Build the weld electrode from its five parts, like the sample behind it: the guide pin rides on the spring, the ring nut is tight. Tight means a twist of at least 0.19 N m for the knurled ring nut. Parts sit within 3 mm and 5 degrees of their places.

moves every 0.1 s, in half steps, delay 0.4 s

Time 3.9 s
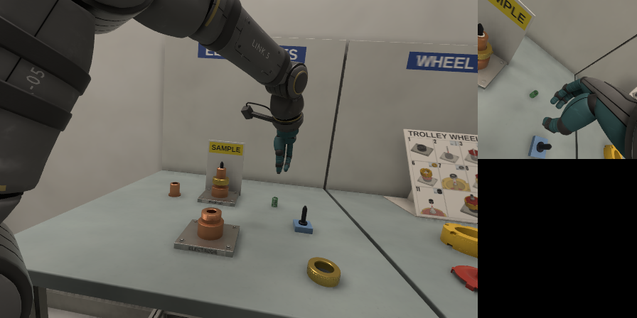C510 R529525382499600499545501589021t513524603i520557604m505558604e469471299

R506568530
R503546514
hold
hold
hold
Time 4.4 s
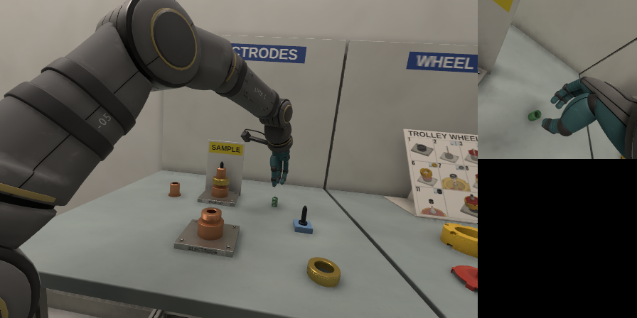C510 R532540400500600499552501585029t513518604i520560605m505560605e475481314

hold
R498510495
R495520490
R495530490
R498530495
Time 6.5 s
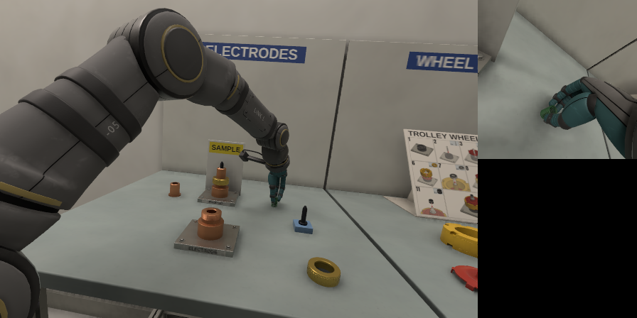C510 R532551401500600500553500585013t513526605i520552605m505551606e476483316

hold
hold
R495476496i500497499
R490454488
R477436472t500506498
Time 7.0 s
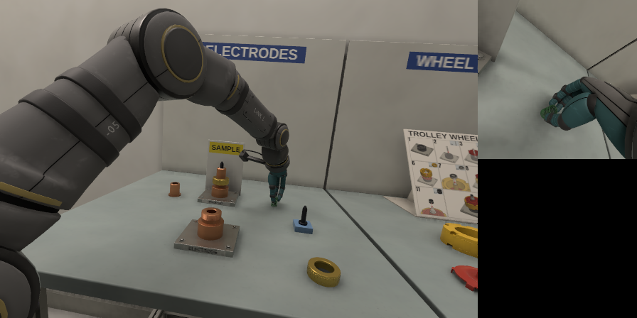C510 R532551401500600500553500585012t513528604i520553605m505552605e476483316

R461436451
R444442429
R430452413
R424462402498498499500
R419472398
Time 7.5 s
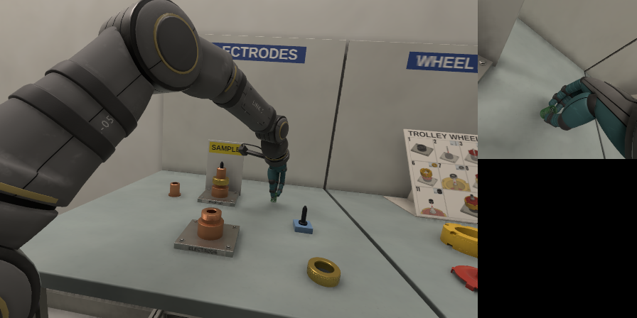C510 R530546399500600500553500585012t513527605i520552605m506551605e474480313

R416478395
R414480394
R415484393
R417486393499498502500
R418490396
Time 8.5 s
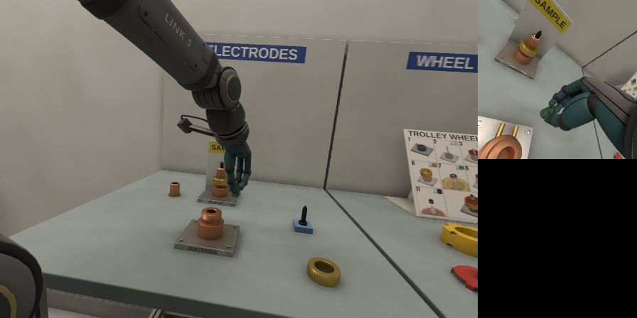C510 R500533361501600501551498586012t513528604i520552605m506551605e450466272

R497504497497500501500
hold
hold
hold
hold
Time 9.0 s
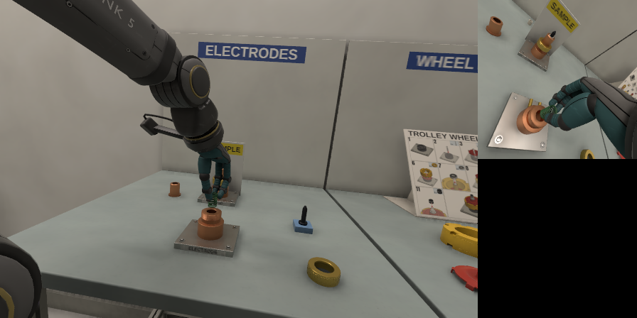C510 R491534349501600501551499586012t513528604i520552605m506551605e443469258

hold
R501498503
hold
hold
R501500503
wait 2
R502508501
R504514501
R504520501
R501522503
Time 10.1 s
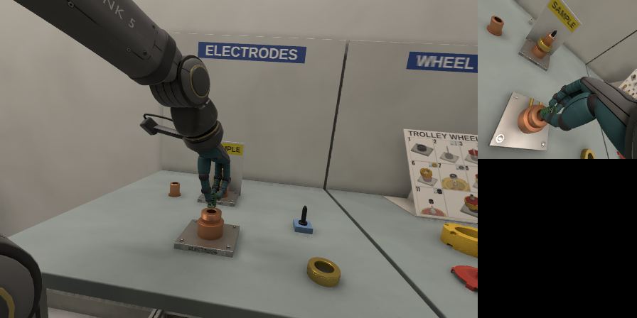C510 R490534349500600500551500586012t513528604i520552605m506551605e443469259

R501524503t501506499
R499524502
R502516501
hold
hold
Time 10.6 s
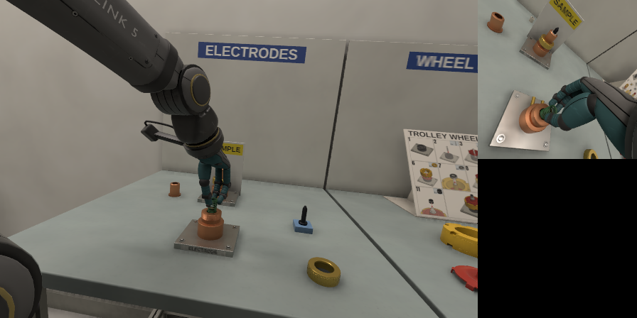C510 R491537350500600500551500586012t513528604i520552605m506551605e443468260

hold
Rt500505499m500498499
Rt500502500i500499500m500499500
Rt500499500i500501500m500501500
Rt500499500i500502500
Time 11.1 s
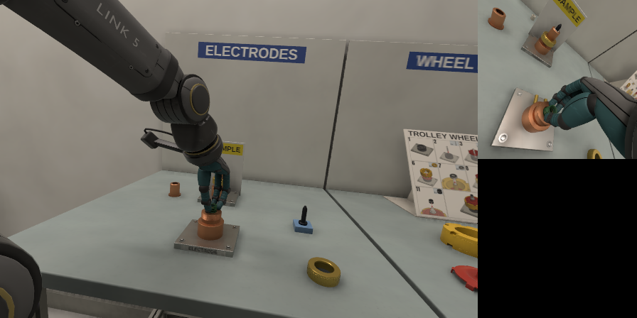C510 R491540349500600500551500586012t514527605i520552605m506551605e444468261

Rt500498500i500502500m500502500
Rt500498500i500503500m500503500
Rt500496500i500504500m500504500
Ri500502500m500504500
Rt500498499
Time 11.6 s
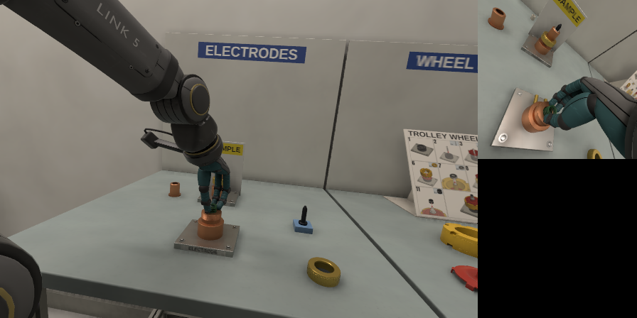C510 R491540349500600500551500586015t514526605i520554605m506552606e444468261

hold
R501496503t499499499
R503476503500502500500
R511454504
R536446514500504500500
R566450523500506500500
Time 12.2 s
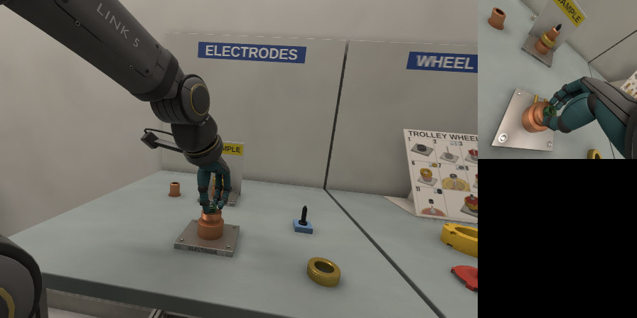C510 R491540349500600500551500586022t513522605i520557605m506557606e444468261

R595468536
R617482542500508500500
R628496547500508500500
R632502548500508500500
R633506549501508498500
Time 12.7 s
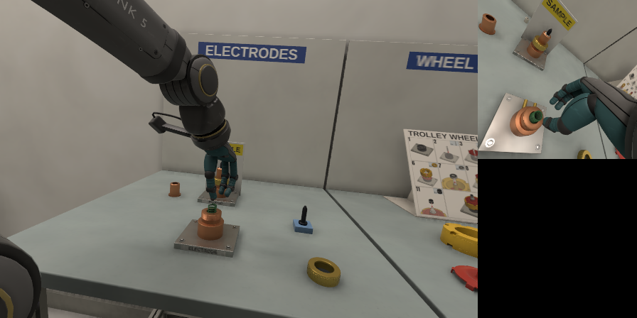C510 R495533351500600500553500585023t513521604i520557605m506557606e445468262

R632510546501508498500
R628516545
R618522543501506498500
R594532534
R564538524
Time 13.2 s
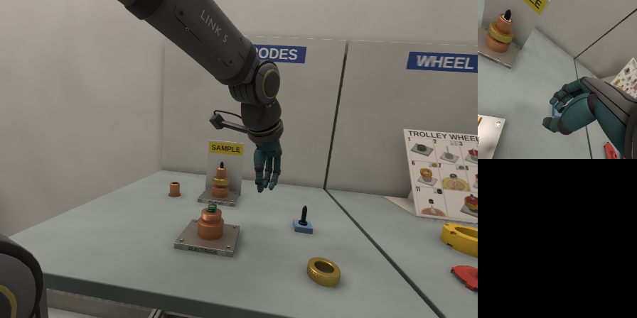C510 R519531360499600500557501582023t513521604i520557605m506557606e456466281

R534530513
hold
hold
hold
hold
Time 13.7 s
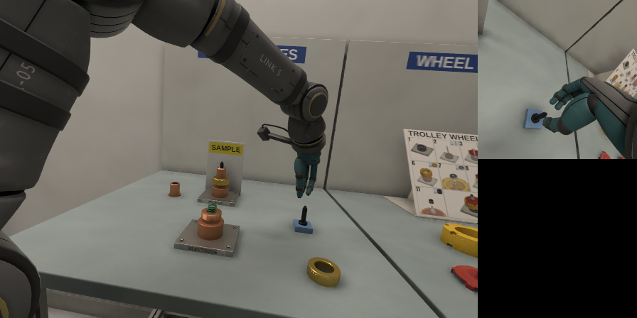C510 R541535368499600499560501580023t513521604i520557605m506557606e468471298

R500518500
R500536500
R500552500
R500552500
R500536500
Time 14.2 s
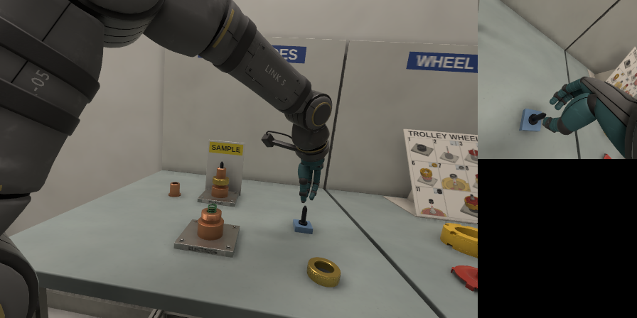C510 R543538368500600500560500580023t513521604i520557605m506557606e469472300

hold
R499506502
Rt500502500i500498500m500496499
Rt500504500i500496500m500494499
Ri500495500
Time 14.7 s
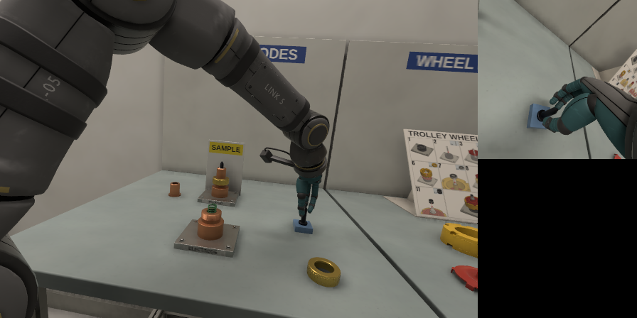C510 R543546368500600500560500580023t513521604i520557605m506557606e471473301

Rt500504500i500495500m500495500
Rt500503500i500495500m500496500
Rt500503500i500495500m500496500
Rt500503500i500495500m500495500
Rt500503500i500495500m500495500
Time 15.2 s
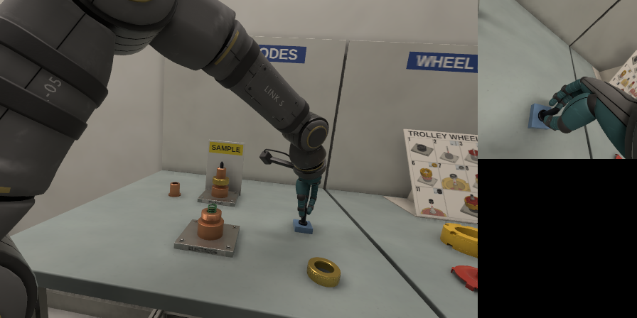C510 R543547368500600500560500580015t513524604i520553605m506552605e471473301

Rt500504500i500495500m500499500
R500500500t500501500i499499500m500499500
Rt500503499i499499499m499498499
hold
Rt500505499i500497499m499496499
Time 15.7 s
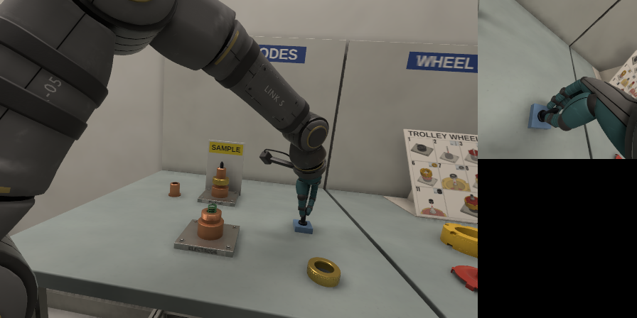C510 R543546368500600500560500580006t513528604i520546606m506546606e471473301

Rm500496499
hold
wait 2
R498474499
R493450497500498500500
R471430491
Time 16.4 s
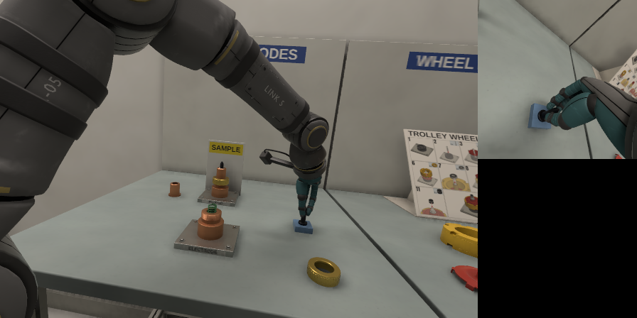C510 R543546368500600500560500580004t513529605i521545605m505546606e471473301

R445428481500498500500
R415436470500498500500
R394446464
R381458459499496502500
R373466456499496502500
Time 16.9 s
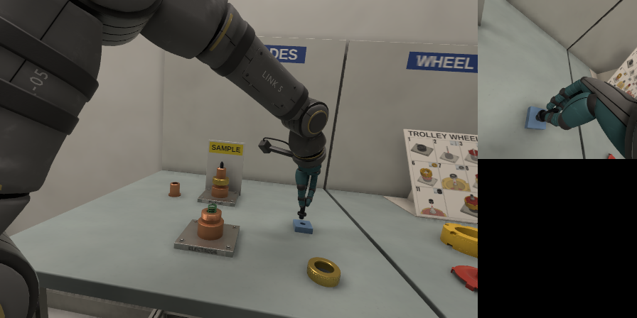C510 R541539368500600500559500580004t513528605i521544605m505546606e469471299

R370472455
R368476454497496501500e436504392
R370480455
R377486457
R400498464
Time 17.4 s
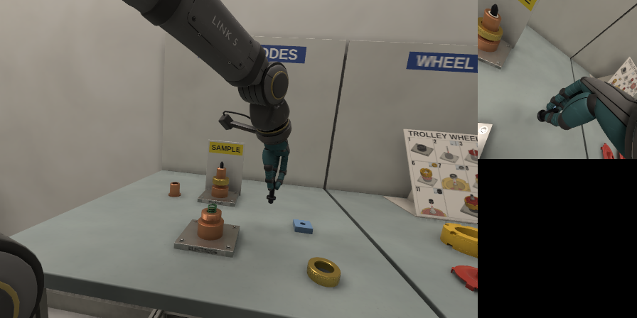C510 R519529360500600501558499582004t513528605i521544605m505546606e457466282

R426508474
R458512486
R479508494
hold
hold
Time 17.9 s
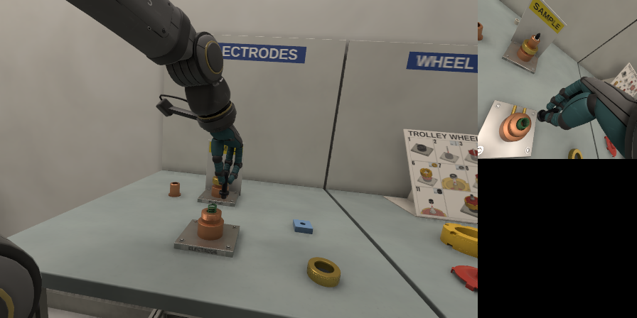C510 R494526351500600500557500582004t513528605i521544605m505546606e444468262

hold
hold
R503504503
R503506503
R504512501
R502516501
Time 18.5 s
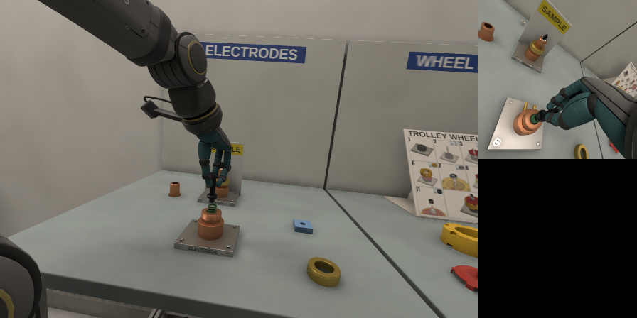C510 R490528350500600500557500582004t513528605i521544605m505546606e442469258

R502520501
R501520503
R501514503
hold
hold
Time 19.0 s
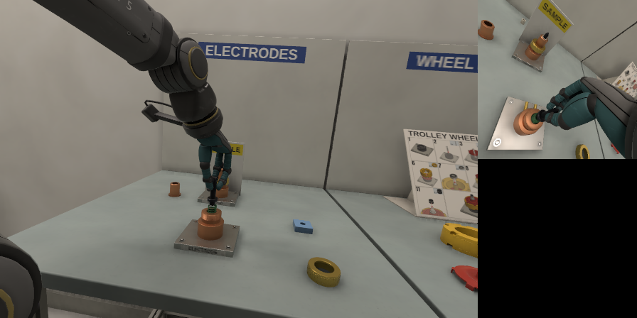C510 R491530350500600500557500582004t513528605i521544605m505546606e442469259

hold
Rt500502499i500499500m500498499
Rt500499500i500500501m500499500
Ri500501500m500501500
Rt500499500i500502499m500502500
Rt500498500i500504500m500503500
Rt500497500i500504499m500504500
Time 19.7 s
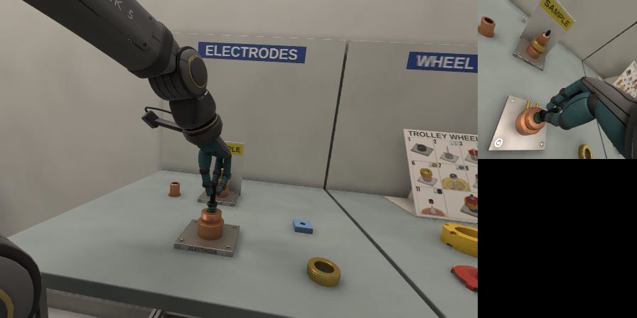C510 R491532350500600500557500582004t513528605i521544605m505546606e443469259

Rt500496500i500508500m500507500
Rt500499500i499505499m500505499
Rt500501500
hold
R502488501t500497500i500505500m500505500
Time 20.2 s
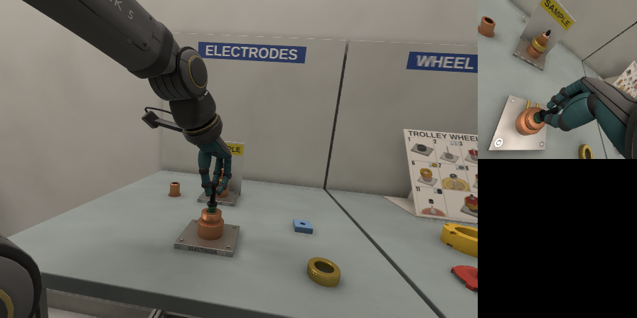C510 R491532350500600500557500582010t513526605i521548606m505548606e443469259

R502466501t500493500i500508500m500507500
R502446501
R502438501m500504500
R502448501
R501468503
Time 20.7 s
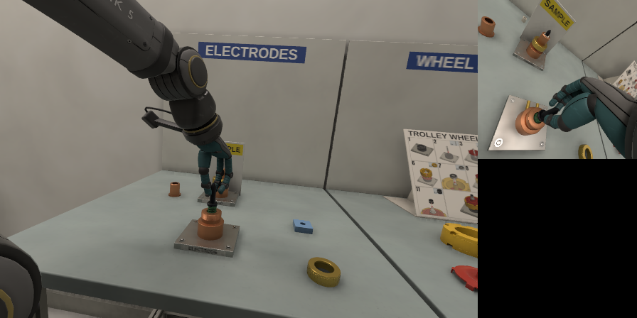C510 R491532350500600500557500582017t513525605i520554605m505554605e442469259

hold
hold
hold
hold
Rt500499500i500501501m500499500
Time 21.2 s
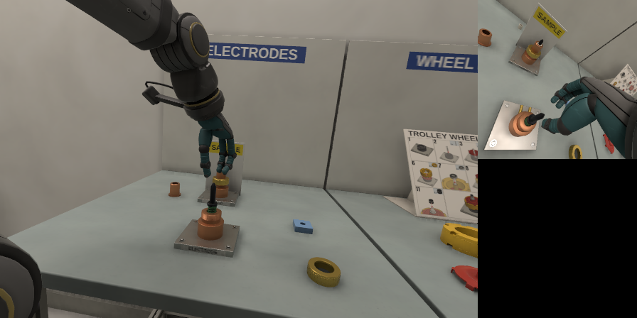C510 R491522350500600500557500582030t513518605i520561605m506561605e442469258

Rt500493501i499508502m499493497
Rt500483501i496518501m499482483
Rt500476499i494523498m499477467
Rt500478498i495520497m500484463
Ri498512497m500494476
Ri498505498m501499491
Rm501500496
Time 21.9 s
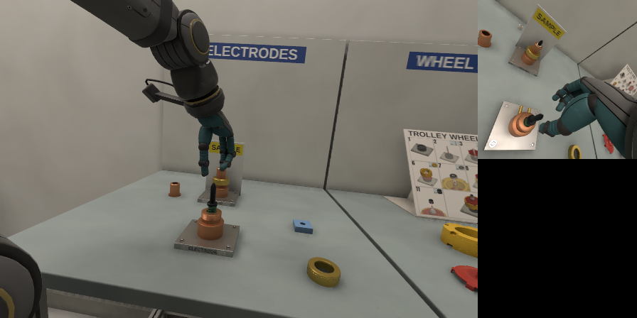C510 R491521350500600500557500582040t512508606i518573607m505548595e442469258

Ri499501500
R495500507502502501500t500507501i499490502
R481504527506508507500t500513501i499484502m500500499
R463508552511516511500t501515501i500484501
R443512581517526517500t500512500i500489500
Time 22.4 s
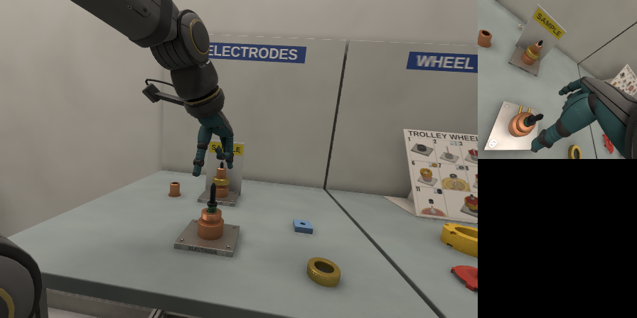C510 R491521350500600500557500582060t512490603i513589603m505537564e442469258

R430516600522532521500t500511500i500489500
R422518609525536524500t500513500i500489500
R420518613527536523500t500504500i500497500
R422520616528536521500t500498500i500499500
R425522619529536520500t500501500i500497500
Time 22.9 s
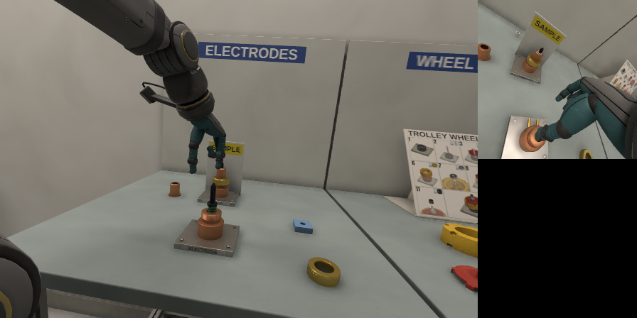C510 R484522359494600506564499577035t513506605i513571605m505537562e442468261

R428522620531536518500t500503500
R432524622532536517500t500505500
R435524625535536515500t500502500
R443526628536538514500t500504499i500495499m500500499
R451528633538538512500t500503500i500499500m499500500
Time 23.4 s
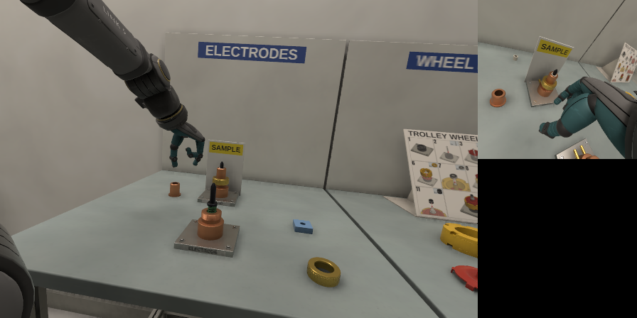C510 R468526382484595526582498557025t513512605i513563605m505537562e445466275

R461530635537536510500t500502500i500501500m500500501
R474534636529530507500m500500501
R490538633525522503500i500501500
R511540628517518500500
R530542623515514499500
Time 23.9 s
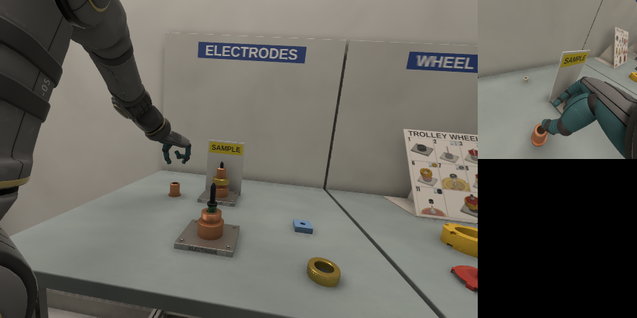C510 R456531408484585551594497534017t513518604i513559605m505537562e458469298

R550542615513512501500
R569542605511510500500
R585540592511510500500
R592538578511510498500
R586532561510508497500
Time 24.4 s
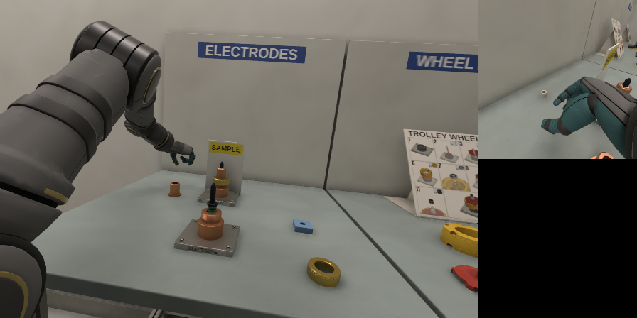C510 R456538435491576564598496519018t513518605i513561605m505537563e460485324

R573524545507506498500
R546514526
R525506512
hold
hold
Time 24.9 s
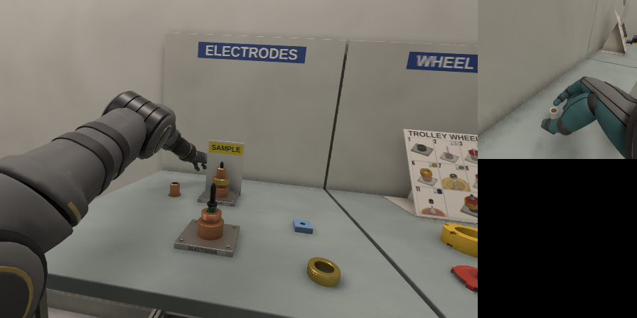C510 R472546452495572569599496512018t513518605i513561605m505537563e460504337

hold
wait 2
R501498498
hold
hold
R501498498
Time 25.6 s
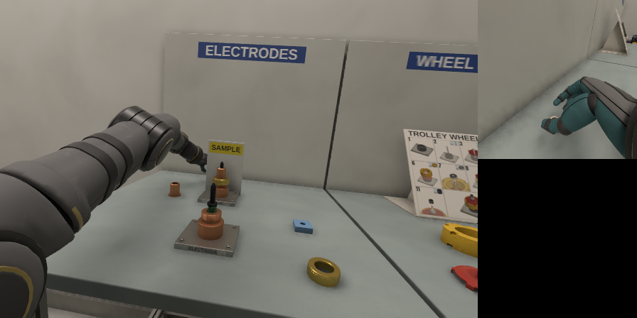C510 R476547455496571570599496511018t513518605i513561605m505537563e460509339

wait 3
R501514496
R502528494
R503538493
R501536496
R501526498
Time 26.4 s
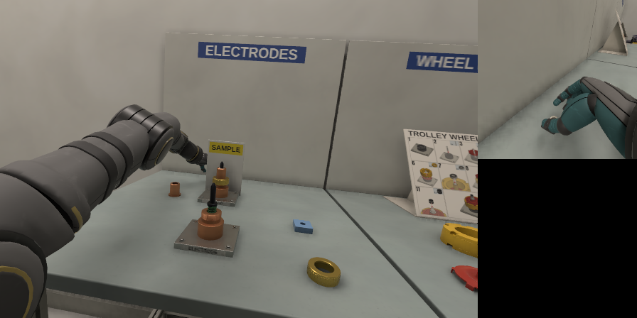C510 R476547454496571570599496511018t513518605i513561605m505537563e460509339

hold
hold
Rt500503500i500497500
Rt500505500i500495500
Rt500505500
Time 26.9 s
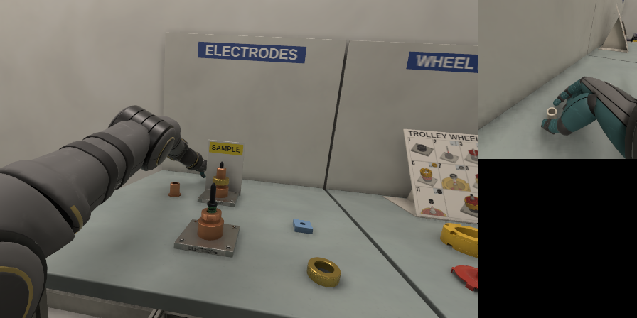C510 R476553454496571570599496511018t513518605i513561605m505537563e461509339

Rt500505500i500495500
Rt500505500i500495500
Ri500495500
Rt499505500i500495500
Rt499501500i500498500
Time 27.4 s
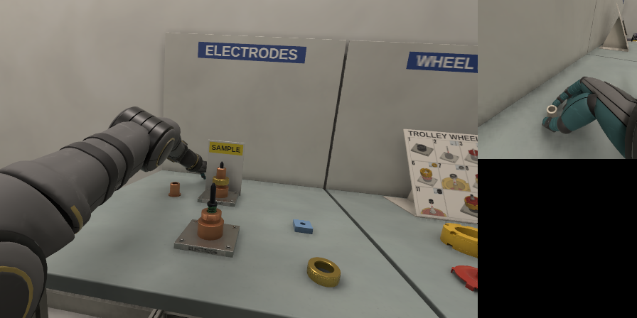C510 R476554454496571570599496511012t513522605i513557605m505537563e461509339

Rt500504498i501495498m500500499
Rt501506498i501494498m500500497
Rt501508498i501493498
Ri501494499m500500497
Rt501507499m500500497
